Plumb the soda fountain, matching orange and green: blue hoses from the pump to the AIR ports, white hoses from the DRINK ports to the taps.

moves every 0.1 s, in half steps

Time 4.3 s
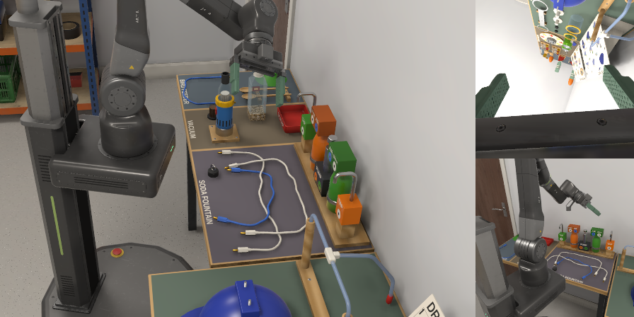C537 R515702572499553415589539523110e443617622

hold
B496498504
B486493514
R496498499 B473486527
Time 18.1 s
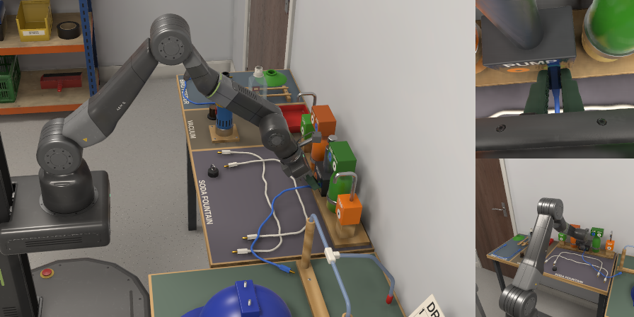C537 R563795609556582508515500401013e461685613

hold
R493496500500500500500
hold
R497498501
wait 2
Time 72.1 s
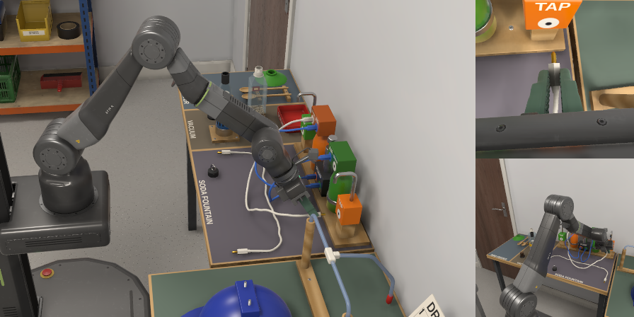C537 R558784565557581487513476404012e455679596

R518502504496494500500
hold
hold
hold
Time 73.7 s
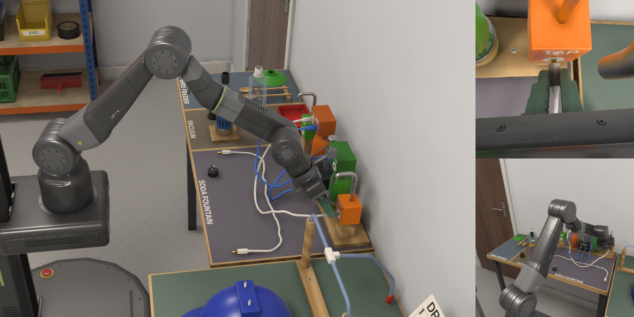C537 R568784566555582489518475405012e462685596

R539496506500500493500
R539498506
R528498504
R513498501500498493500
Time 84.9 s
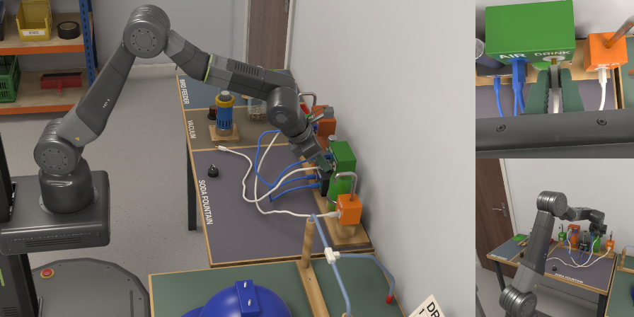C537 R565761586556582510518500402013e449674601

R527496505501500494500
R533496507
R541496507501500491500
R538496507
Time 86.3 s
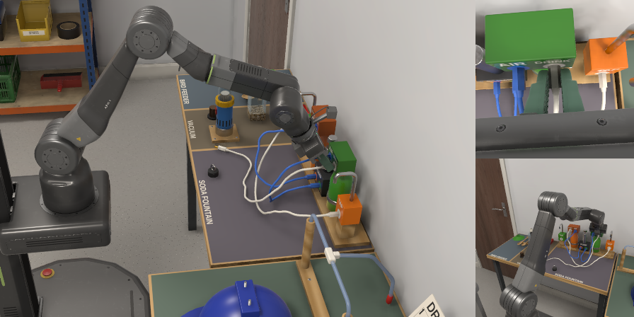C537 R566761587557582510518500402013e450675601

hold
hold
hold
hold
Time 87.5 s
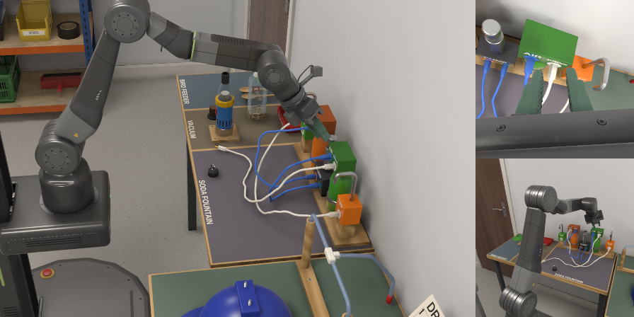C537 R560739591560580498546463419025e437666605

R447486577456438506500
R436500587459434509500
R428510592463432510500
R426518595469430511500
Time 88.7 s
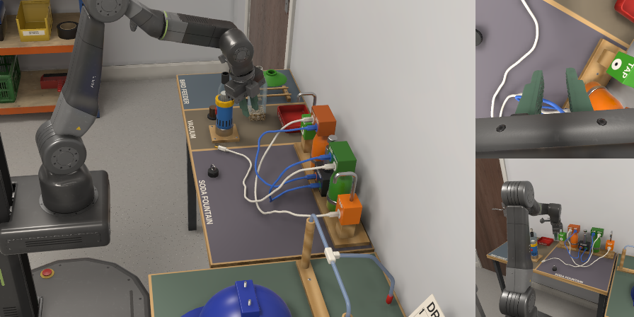C537 R514760649516597518570476567025e422661619

R441592560495438546503
R446598551498444553500
R454590540501452550500
R464572532504462543500
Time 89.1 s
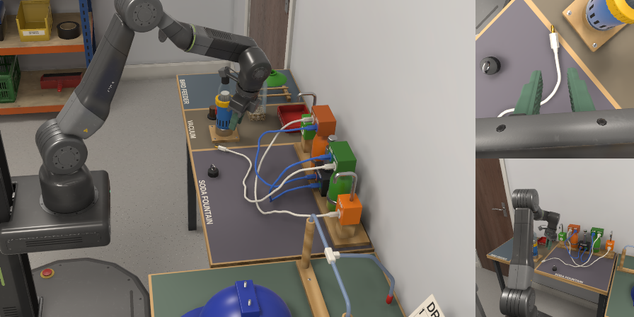C537 R503780659474595515543497590028e440672630

R473550521504474531500
R483530513504484519500
R490516505504492509500
R494506501502498504500
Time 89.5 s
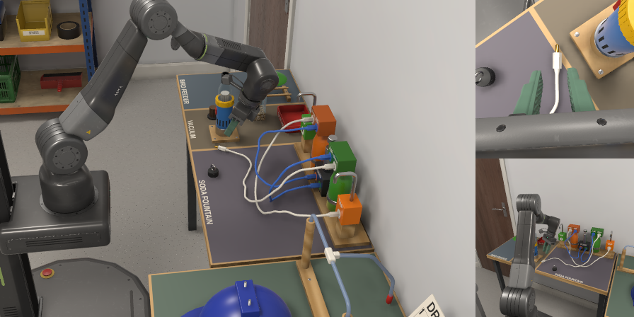C537 R500786662460591514533500594028e449679635

hold
R501496498500500500500
hold
R498498499
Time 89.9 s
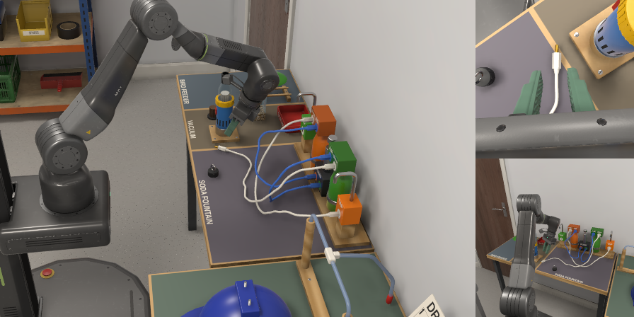C537 R500786662460591514533500594028e449679635

R496506500501502503500
R492514502503504507500
R487530506505506510500
R479548508508510517500
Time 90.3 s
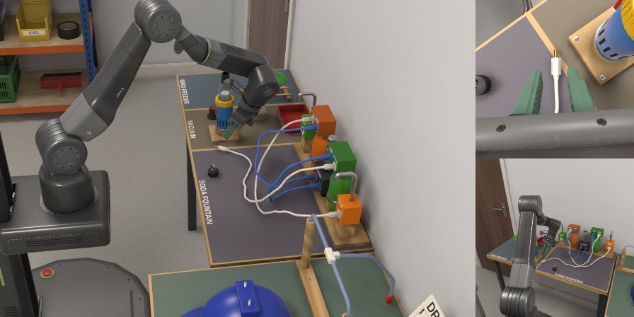C537 R498791663455588518536500593028e452681635

R479558508509510520500
R484556507507508516500
R488546504504506509500
R493534500
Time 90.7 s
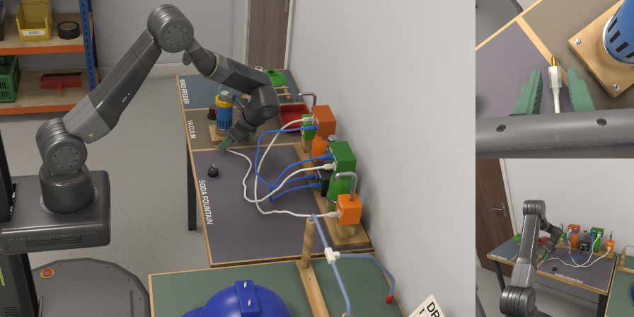C537 R495802664448582524541500591028e459689637

R498520499
R501508498
hold
R498498499
R498498499500500500472
hold
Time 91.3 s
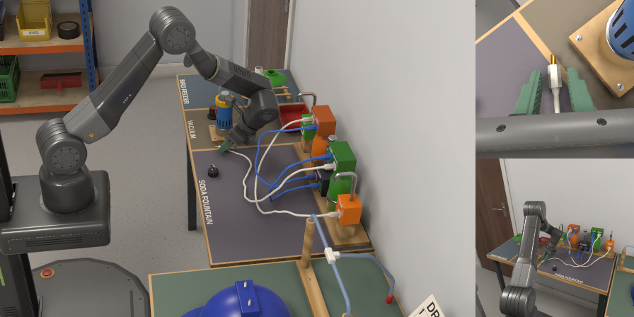C537 R495804664448582524541500591028e461690637

hold
hold
hold
hold
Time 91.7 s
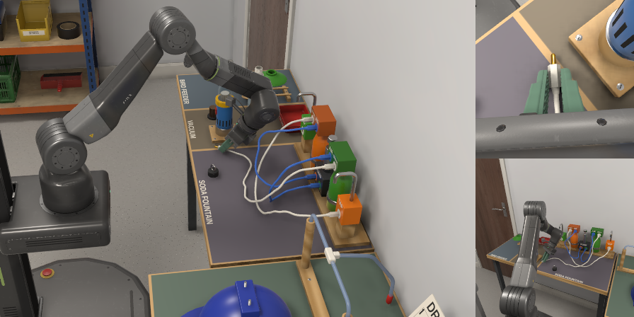C537 R496804664448582524541500591013e461690637

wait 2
R498480499
R500462500498502496500
R511450502487518483500
R521446504478534467500
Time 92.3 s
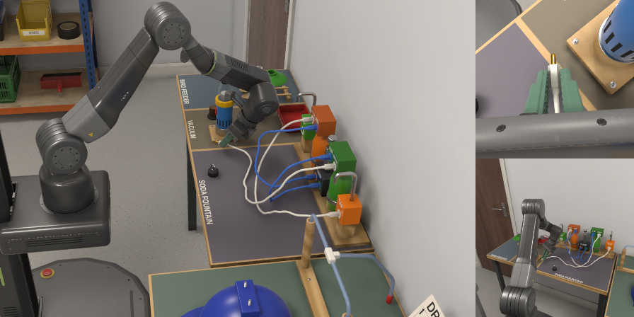C537 R497798665453585523546501589013e456685636

R528448504476548456500
R536456503476556452500
R541460502483562452500
R547458504491566454500
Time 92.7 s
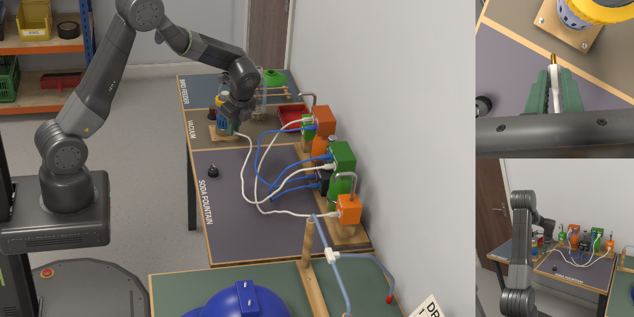C537 R504788665493598519577494564013e439672634

R556458502501570461500
R565462498510572469500
R574468495522574481500
R581474492532574490500
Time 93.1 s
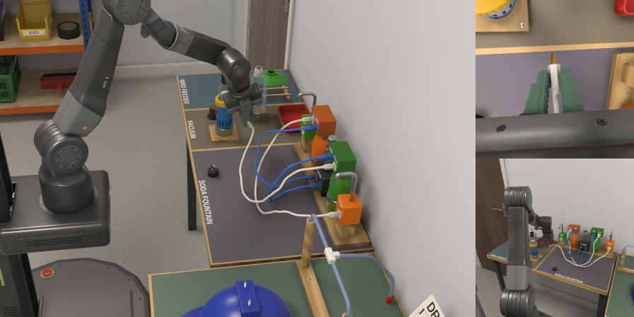C537 R518780666525595520595472516013e433668631

R582480490539572498500
R576486488539570506500
R561492489540570508500
R547498489539570510500
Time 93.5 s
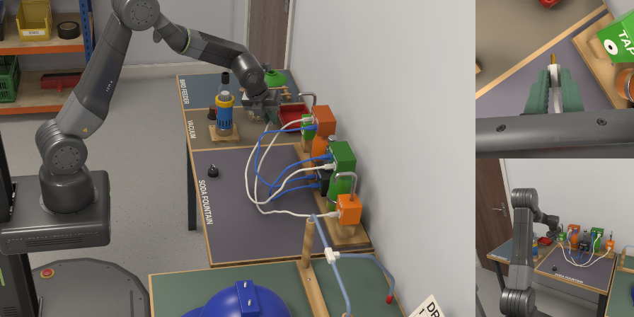C537 R534777664536589529588478458013e439671629

R531502489539570510500
R519508488539570510500
R505514489536572511500
R497518489536572511500
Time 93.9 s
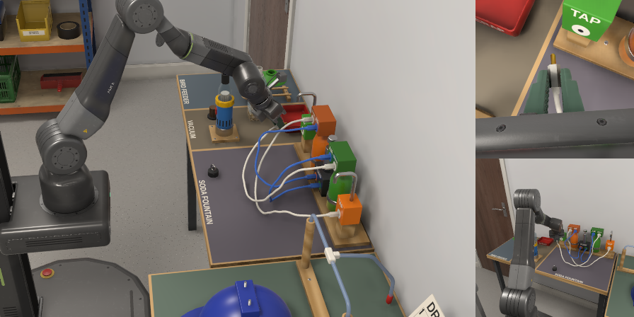C537 R539779661546583532555502416013e441672628

R504518493535566508500
R518520495532556509500
R528516501522536507500
R529508502511518502500
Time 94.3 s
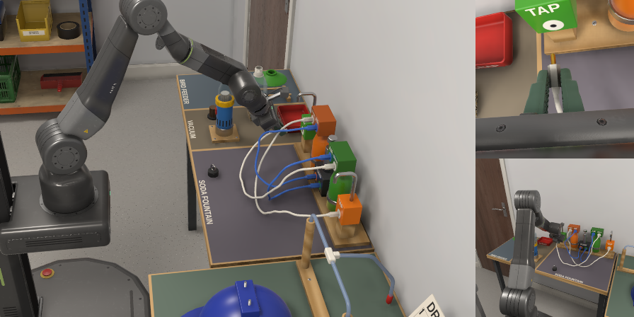C537 R543784661553579530518524405013e444674630

R518502502504506500500
hold
hold
hold
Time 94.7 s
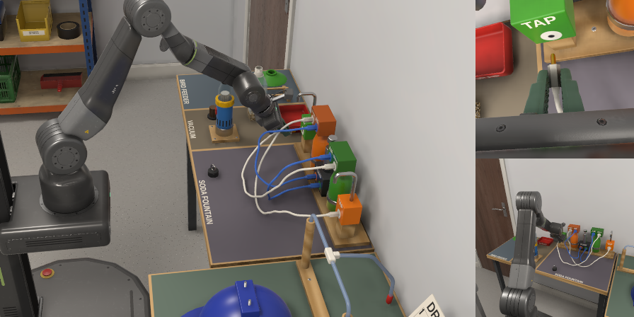C537 R545784661554579530515526405013e446675631

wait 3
R509496501499502502500
R518496502
R519498503501502503500
R518498502
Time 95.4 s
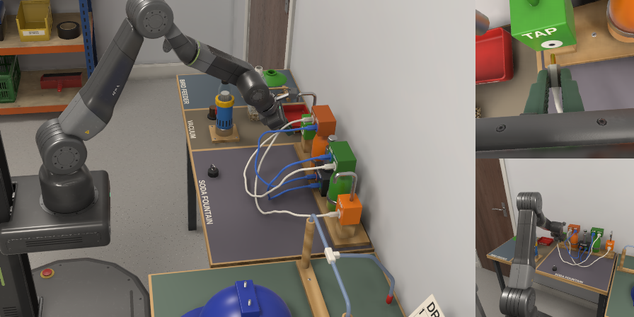C537 R548784662553580529514526404013e447677631

R515498502500500500500
R513498501
R513498501
R518498502501500498500
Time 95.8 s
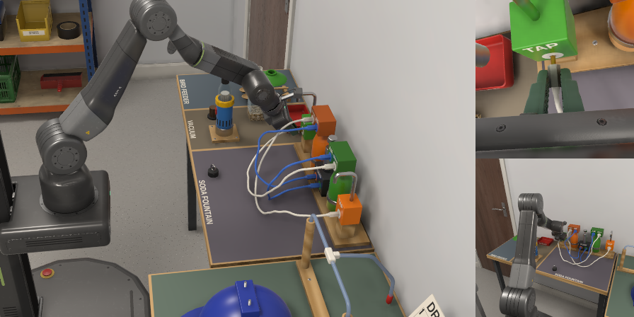C537 R551784662553580529514526404013e449678632

R522496502500502496500
R528496504501502494500
R532496506
R539496506
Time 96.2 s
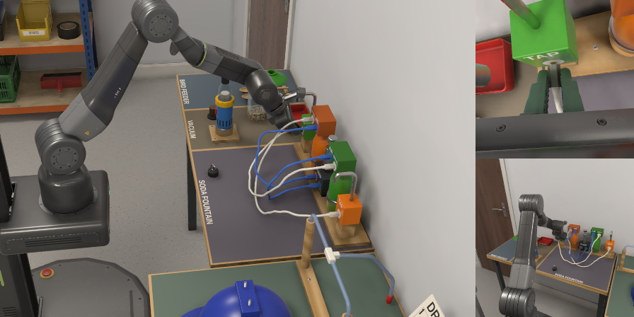C537 R554784662552580529513526404013e451680632

R535496505501502491500
R530496505502502489500
R515496502503502492500
R500498500502500497500
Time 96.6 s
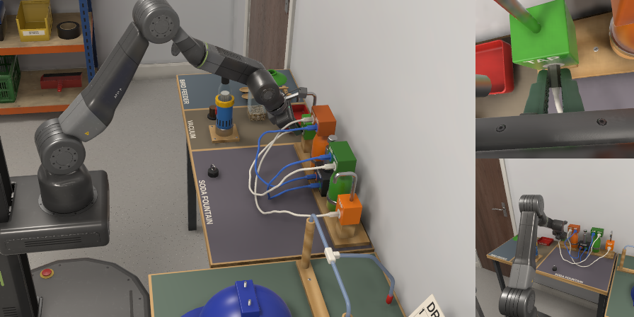C537 R554784662552581529514525404013e452680632

R494498499
R494498499
hold
hold
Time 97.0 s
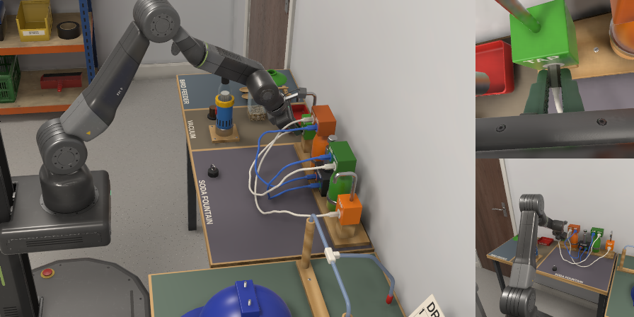C537 R554784662553580529514526404013e451680632

R495498497500500500512
hold
hold
hold
hold
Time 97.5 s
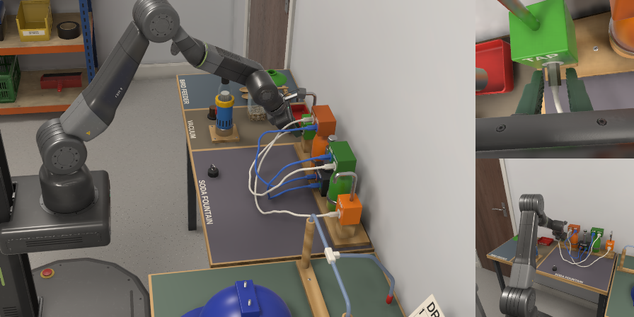C537 R553784662553580529514526404025e451679632

hold
R494490499
R485476493
R467460496502498497500
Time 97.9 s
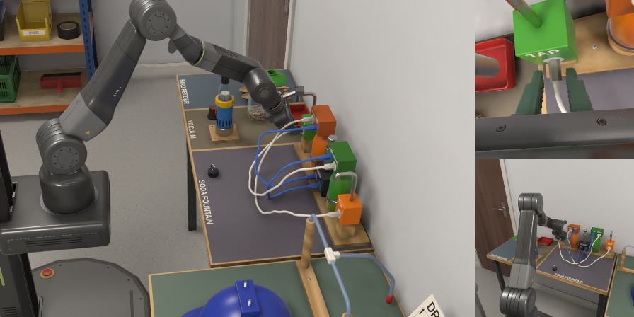C537 R551781661553580529514526404025e449678631

R448446508507494493500
R427438511509496494500
R412438501506504499500
R403440486500512507500
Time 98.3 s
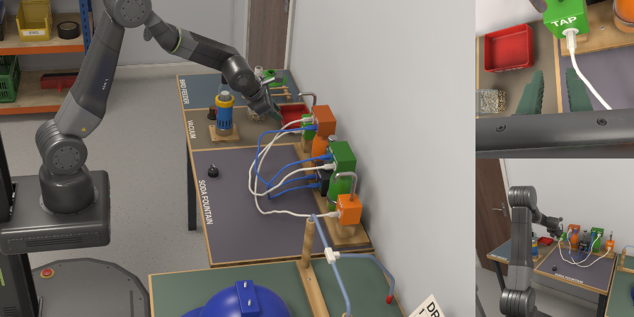C537 R535768663555577533514530406025e434667627

R400444468494522513500
R400446456489526514504
R399448451485524512500
R399448451483520508509
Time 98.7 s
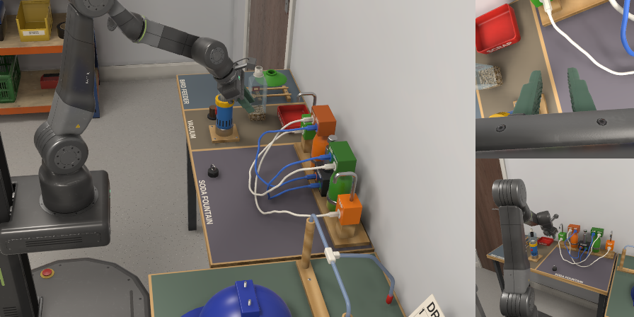C537 R514757653552584517496522403034e413658620

R398448452482518505500
R398448452482516503505
R398448452480514502500
R404452457481512500504
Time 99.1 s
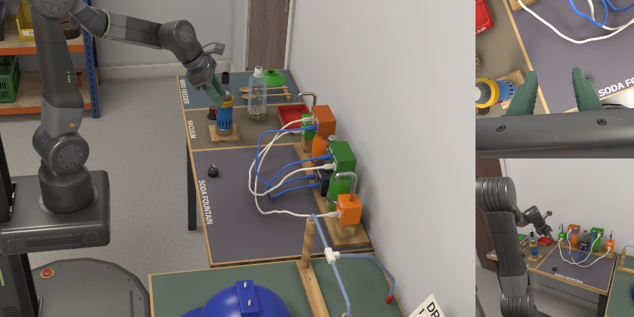C537 R492746644552585500485509402043e392654608

R416458461483510501500
R434468470486508500500
R456478480490504501500
R476488490494502501500
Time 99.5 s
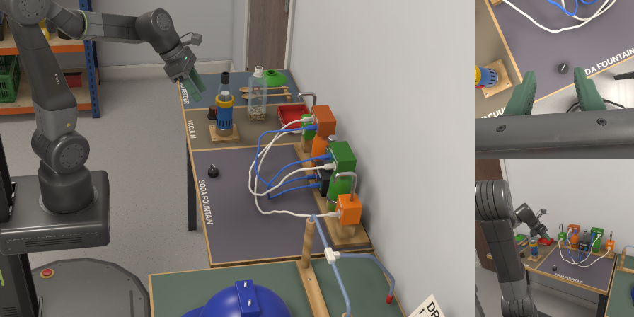C537 R479740638552585490480500402043e380654598

hold
R498500499
hold
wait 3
R503500499
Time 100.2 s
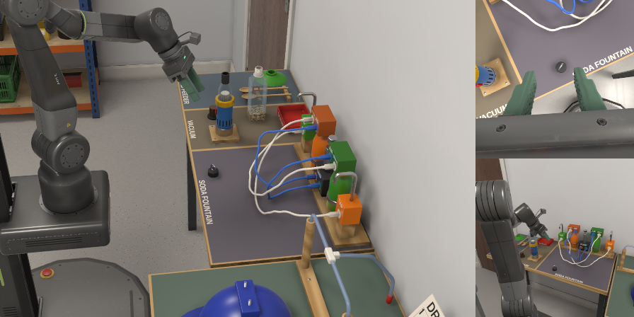C537 R479740638552585489480500402043e379654597

hold
hold
hold
hold
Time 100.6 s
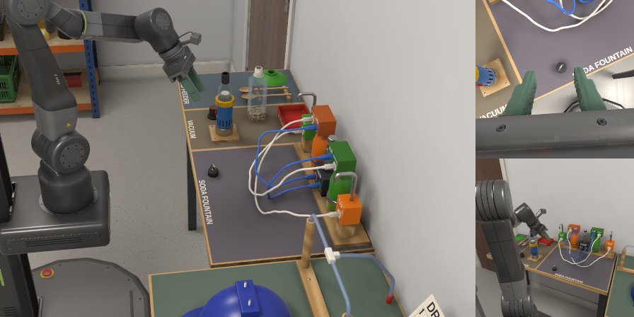C537 R479740638552585489480500402043e379654597

hold
hold
hold
hold
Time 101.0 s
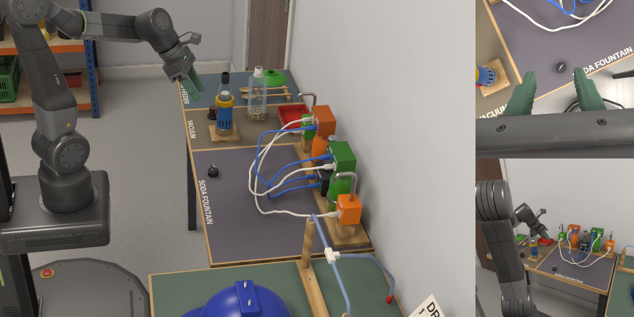C537 R479740638552585489480500402043e379654597

done
